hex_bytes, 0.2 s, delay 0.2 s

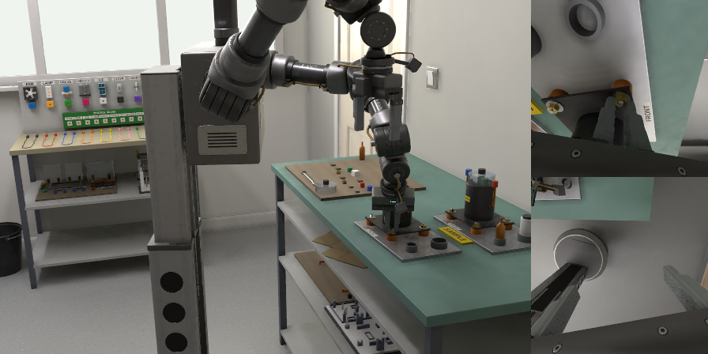R 228 274 1290, 0 100 0, 47 0 -88, 110. L 334 616 1608, 6 94 34, -98 0 18, 12. Base. Camera 666, -1 28 96, 100 3 0

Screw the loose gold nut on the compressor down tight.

8008008008008008000008027FF8008CD7FDA16FFF800800800
